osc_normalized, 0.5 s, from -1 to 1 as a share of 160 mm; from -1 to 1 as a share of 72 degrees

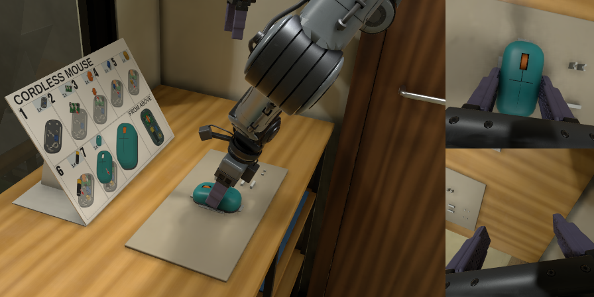R 501 -206 286, 3 13 -99, 54 -83 -10, 94. L 370 166 33, 36 0 -93, 0 -100 0, 57. Base. Camera 67 952 646, 31 -80 -51, -92 -39 5

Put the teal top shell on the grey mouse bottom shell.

[0.000, 0.000, 0.000, 0.000, 0.000, 0.000, -1.00, 0.002, 0.000, -0.001, -0.001, -0.003, 0.000, -0.54, 0.000, 0.000, 0.000]
